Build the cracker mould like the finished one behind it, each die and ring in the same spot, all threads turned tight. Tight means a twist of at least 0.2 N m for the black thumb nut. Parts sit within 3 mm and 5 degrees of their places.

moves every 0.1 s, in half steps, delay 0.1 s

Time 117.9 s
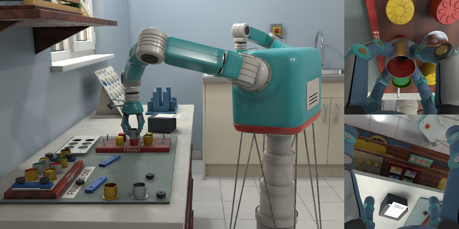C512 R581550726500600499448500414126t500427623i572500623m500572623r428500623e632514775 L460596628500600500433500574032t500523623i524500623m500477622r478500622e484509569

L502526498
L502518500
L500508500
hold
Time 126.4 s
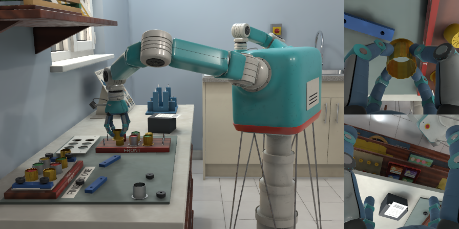C512 R581550725500600500448500414126t500427623i572500623m500572623r428500623e632513775 L447589612500600500432500574032t500522622i523500622m500477622r477500622e487510557

L494502594
L496504566
L497506542
L500502518
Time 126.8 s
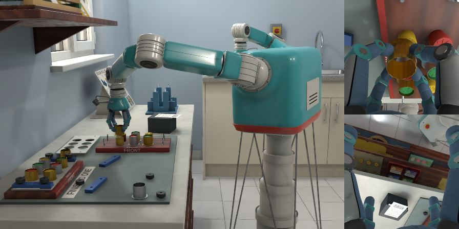C512 R581550726500600500448500414126t500427623i572500623m500572623r428500623e632513775 L446590628500600500432500574032t500522622i523500622m500477622r477500622e483513571

hold
L500496498
hold
L500500500
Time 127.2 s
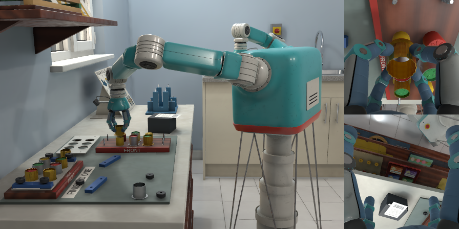C512 R581550726500600499448500414126t500427623i572500623m500572623r428500623e632513775 L446590628500600500432500574032t500522622i523500622m500477622r477500622e483513571

L502510500
L500522498
L500528498
L500528498
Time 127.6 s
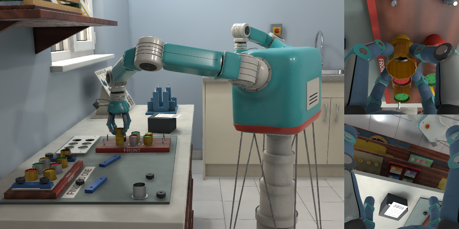C512 R581550726500600499448500414126t500427623i572500623m500572623r428500623e632513775 L446596628500600500433500574032t500522622i523500622m500477622r477500622e483515572

L502526498
L502522498
L502518500
L500512500
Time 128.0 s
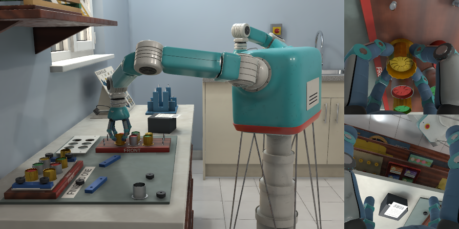C512 R581550725500600499448500414126t500427623i572500623m500572623r428500623e632513775 L446600628500600500432500574032t500522622i523500622m500477622r477500622e482518573

L500504500
Li487500495m499513495
Lt500490496i485500494m499514494r514500495
Lt500489495i483500492m499516493r516500493
L500498500t500488495i482500492m499517492r517500493
Lm499517492
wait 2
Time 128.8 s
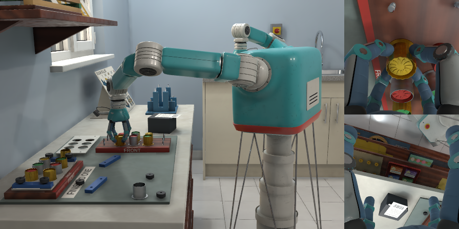C512 R581550726500600499448500414126t500427623i572500623m500572623r428500623e632513775 L446601628500600500432500574034t500523623i524500623m500476623r476500623e482518573

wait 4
Lt500489495i483500492m499516493r515500493
Lt500494498i492500497m500508497r508500497
Lt500501500i500500501m500500501r500500501
Lt500502500i502500500m500498500r498500500
Lt500503500i502500500m500497500r497500500
Lt500503499i503500499m500497499r496500499
Lt500506500i507500500m500494500r494500500
Lt500506500
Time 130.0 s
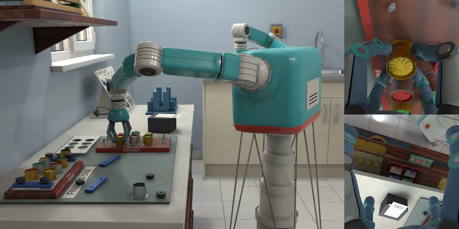C512 R581550726500600499448500414126t500427623i572500623m500572623r428500623e632513775 L446601628500600500432500574043t500528622i528500623m500471622r472500622e482518573

Lt500505501r496500501
Lm500497501
hold
L502482496r499500500
L503460492r499500500
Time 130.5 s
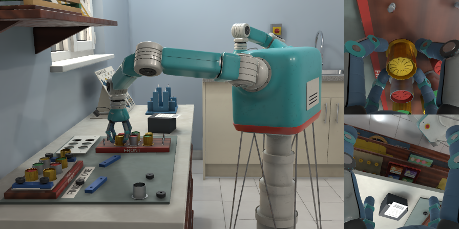C512 R581550726500600499448500414126t500427623i572500623m500572623r428500623e632513775 L446600628500600500432500574050t500532623i531500623m500468623r469500623e482518573

L511448465
L522454426
L528468395
L532486379
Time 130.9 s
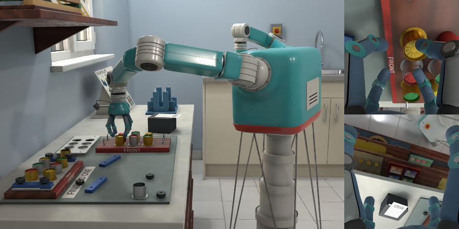C512 R581550726500600499448500414126t500427623i572500623m500572623r428500623e632513775 L449592618500600500432500574051t500532623i531500623m500468623r468500623e486512558

L534496375
L536498374
L534498373
L534498375
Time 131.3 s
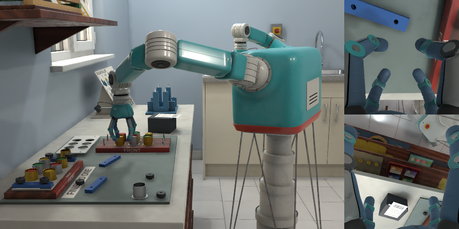C512 R581550725500600499448500414126t500427623i572500623m500572623r428500623e632513775 L457591587500600500432500574051t500532623i531500623m500468623r468500623e498510535

L534498375
L534498375
L534496375
L534498375
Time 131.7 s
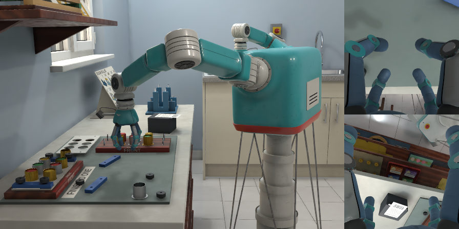C512 R581550725500600499448500414126t500427623i572500623m500572623r428500623e632513775 L464591561500600500432500574051t500532623i531500623m500468623r468500623e516509519

L534498375
L534498375e580504460
L532498375e577508466
L532498377
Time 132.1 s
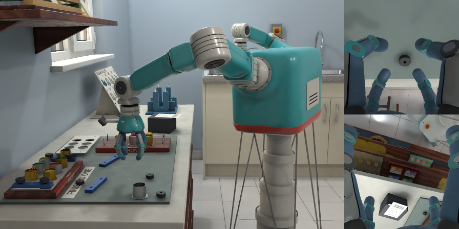C512 R581550725500600499448500414126t500427623i572500623m500572623r428500623e632514775 L470591537500600501432500574051t500532623i531500623m500468623r468500623e533510509

L531500385
L529504403
L520508426
L512514451
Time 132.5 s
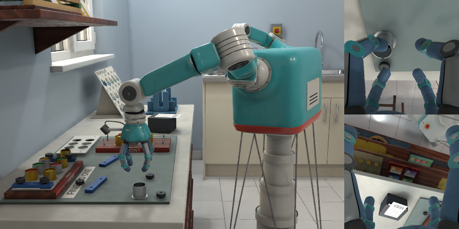C512 R581550725500600500448500414126t500427623i572500623m500572623r428500623e632513775 L477592513500600501432500574051t500532623i531500623m500468623r468500623e542509507

L507512475
hold
L500498498
hold
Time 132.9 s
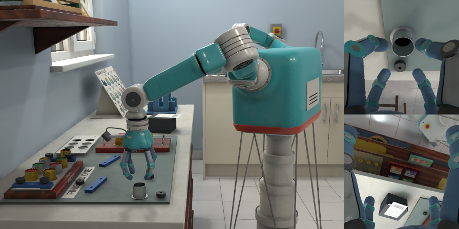C512 R581550725500600500448500414126t500427623i572500623m500572623r428500623e632513775 L478594509500600500432500574051t500532623i531500623m500468623r468500623e543509507

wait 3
L500500502
hold
hold
L500500500
L502516500
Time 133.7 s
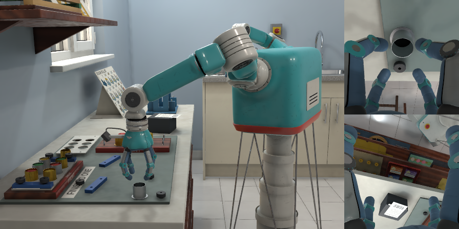C512 R581550725500600500448500414126t500427623i572500623m500572623r428500623e632513775 L477594509500600500432500574051t500532623i531500623m500468623r468500623e542509507

L502532500e488508500
L500540502
L498538502
L502530500
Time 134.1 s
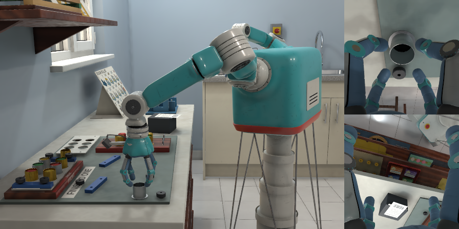C512 R581550725500600500448500414126t500427623i572500623m500572623r428500623e632513775 L477602510501600500432500574051t500532623i531500623m500468623r468500623e538511507

L502520500
hold
L500500500
L500498500
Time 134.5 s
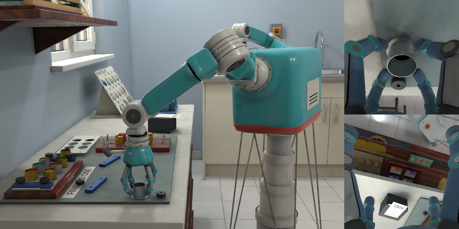C512 R581550725500600500448500414126t500427623i572500623m500572623r428500623e632513775 L478605510500600500432500574051t500532623i531500623m500468623r468500623e537511508

hold
Lt500496500i497500500m500505500r504500500
Lt500495500i491500500r505500500
Lt500495500i496500500m500505500r505500500
Lt500495500i496500500m500505500r505500500
Lt500495500i496500500m500505500r505500500
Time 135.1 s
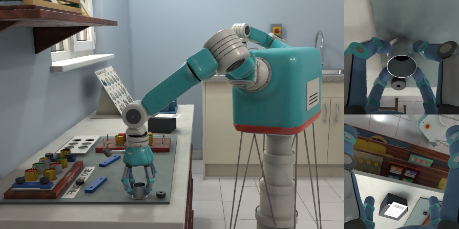C512 R581550725500600500448500414126t500427623i572500623m500572623r428500623e632513775 L478605510501600500432500574041t500527623i526500623m500473623r473500623e537511508

Lt500499500i499500500m500502500r502500500
Lt500495498i492500498m500508497r507500497
Lt500491497i487500495m500513495r512500495
Lt500490496i486500494m500514494r514500494
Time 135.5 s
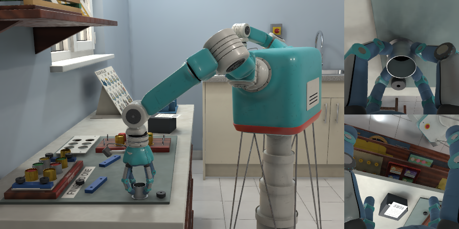C512 R581550725500600500448500414126t500427623i572500623m500572623r428500623e632513775 L477605510501600500432500574034t500524623i524500623m500477623r477500622e537511508

L500494500
L500488500
L502472500i487500495m500513495
L501454504r513500495
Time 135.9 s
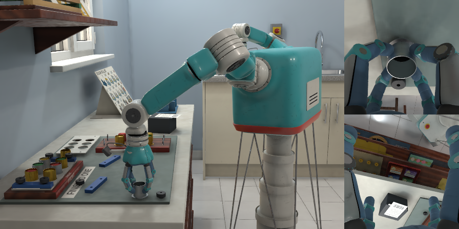C512 R581550725500600500448500414126t500427623i572500623m500572623r428500623e632513775 L477604510501600500432500574032t500523623i523500622m500477622r477500622e538510508

L501432524t500491496i486500494m500514494
L500422550r514500495
L499442587t500489495i484500493m500516493r516500493
L499474615t500488495i482500492m500518492r518500493
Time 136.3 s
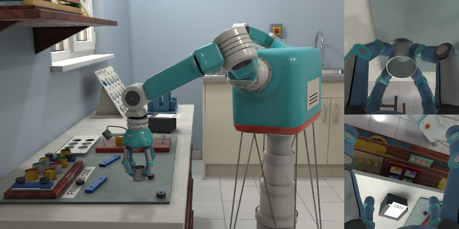C512 R581550725500600500448500414126t500427623i572500623m500572623r428500623e632513775 L477590518500600500432500574032t500523622i523500622m500477622r477500622e542508507

L498492629r517500492
L498496629
L498498629
L498498629
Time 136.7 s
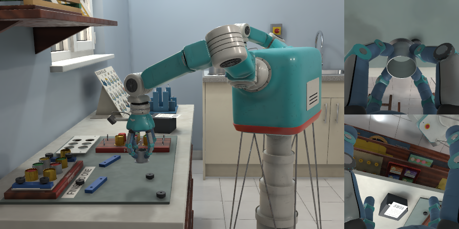C512 R581550725500600500448500414126t500427623i572500623m500572623r428500623e632513775 L477588545500600500433500574031t500523622i523500622m500478622r478500622e531508511

L498498629
L498498629
L498498629
L498496627e410500571
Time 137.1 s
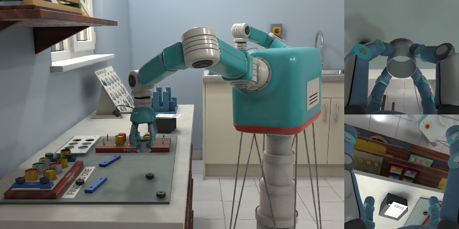C512 R581550725500600500448500414126t500427623i572500623m500572623r428500623e632513775 L476589573500600500433500574031t500523622i523500622m500478622r478500622e513509521

L498496627
L498496629
L500498627
L498496627
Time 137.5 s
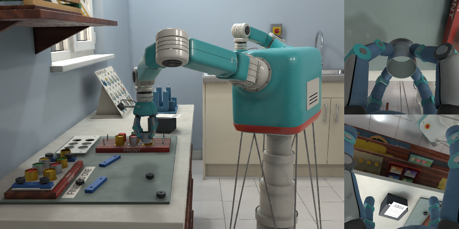C512 R581550726500600500448500415126t500427623i572500623m500572623r428500623e632513775 L475589601500600500433500574031t500523622i523500622m500478622r478500622e495509540

L498496627
L500498625
L500498611e466504605
L500500593
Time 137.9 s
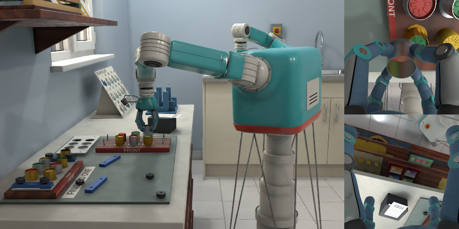C512 R581550726500600500448500414126t500427623i572500623m500572623r428500623e632513775 L475589628501600500432501574031t500523622i523500622m500478622r478500622e485511563

L500504566
L501506542
L499504520
hold
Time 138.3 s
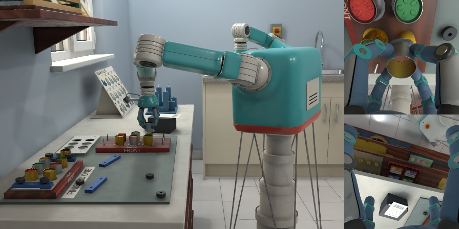C512 R581550726500600500448500414126t500427623i572500623m500572623r428500623e632513775 L474590641500600500432500574031t500523622i523500622m500478622r478500622e483512574

hold
L502496498
hold
hold
L502496498
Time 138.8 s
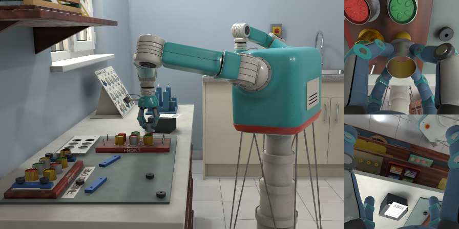C512 R581550726500600499448500414126t500427623i572500623m500572623r428500623e632513775 L475590641500600500432500574031t500522622i523500622m500478622r478500622e483512574

L502496496
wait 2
L500496500
hold
L500500500
L500506502
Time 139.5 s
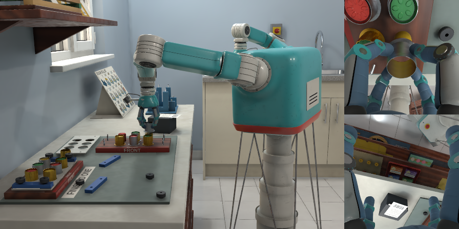C512 R581550726500600499448500414126t500427623i572500623m500572623r428500623e632513775 L474590641500600500432500574031t500522622i523500622m500478622r478500622e483512573

L500516502
L500526502
L502532500
L502530500
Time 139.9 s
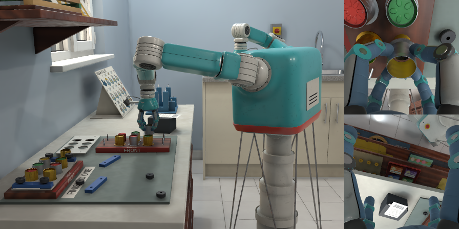C512 R581550726500600499448500414126t500427623i572500623m500572623r428500623e632513775 L474595641500600500432500574031t500523622i523500622m500478622r478500622e482515575

L500526500
L500518500
L502510498
hold
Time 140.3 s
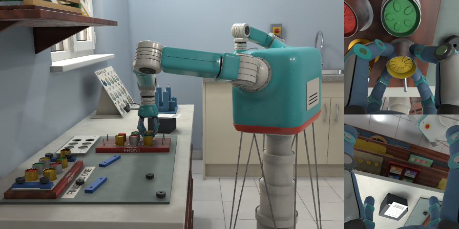C512 R581550726500600499448500414126t500427623i572500623m500572623r428500623e632513775 L474600642500600500432500574031t500522622i523500622m500478622r478500622e482518576

L502498498
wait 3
Lt500491496i486500494m500513495r513500495
Lt500497499i495500499m500505499r505500499
Lt500501500i501500500m500499500r499500500
Lt500502500i502500500m500498500r498500500
Lt500503500i503500500m500497500r497500500
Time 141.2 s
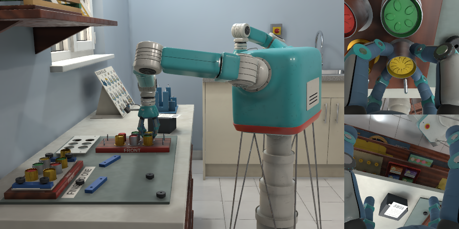C512 R581550726500600499448500414126t500427623i572500623m500572623r428500623e632513775 L474601641500600500432500574036t500525623i525500623m500475623r476500623e482518576

Lt500504500i504500500m500496500r496500500
Lt500506500i507500500m500493500r493500500
Lt500505500
Lt500504500
hold
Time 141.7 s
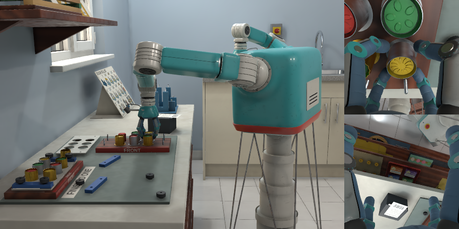C512 R581550726500600499448500414126t500427623i572500623m500572623r428500623e632513775 L474601641500600500432500574049t500531623i531500623m500469623r469500623e482518576

L500494500
L500472498
L499450490
L492444455
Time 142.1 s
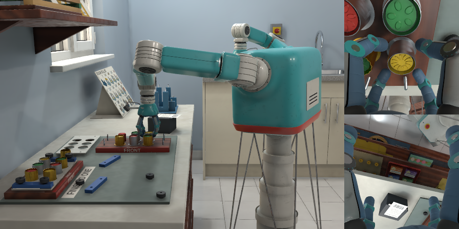C512 R581550726500600499448500414126t500427623i572500623m500572623r428500623e632513775 L474594640500600500432500574050t500532623i532500623m500468623r468500623e482515574

L483452413500498500500
L477470382500494500500e529476397
L474488372500492500500e538482394
L472496369500492500500
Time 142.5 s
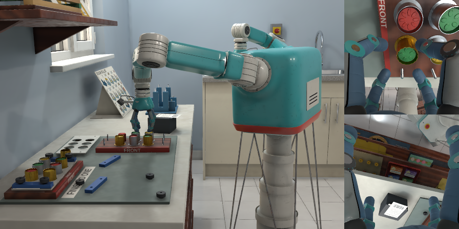C512 R581550725500600499448500414126t500427623i572500623m500572623r428500623e632513775 L469589618500600500430500571050t500532623i532500623m500468623r468500623e488510553

L473500367500492500500
L473500365498492500500
L475498368498494500500
L473498367500494500500
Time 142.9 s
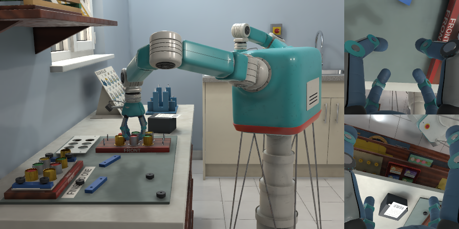C512 R581550725500600499448500414126t500427623i572500623m500572623r428500623e632513775 L463589590500600500426500567050t500532623i532500623m500468623r468500623e500510533

L472498369500492500500
L472498369500492500500
L472496369498492500500
L471498367498492500500
